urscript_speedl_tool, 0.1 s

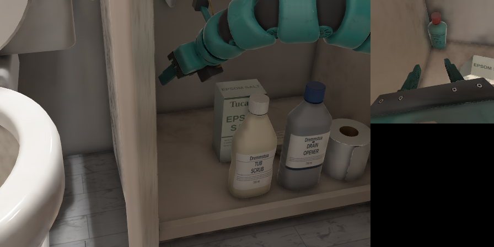R -8 425 811, -45 70 56, 78 0 63, 58. Camera 787, 1 56 83, 100 -1 0

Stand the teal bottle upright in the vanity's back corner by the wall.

halt
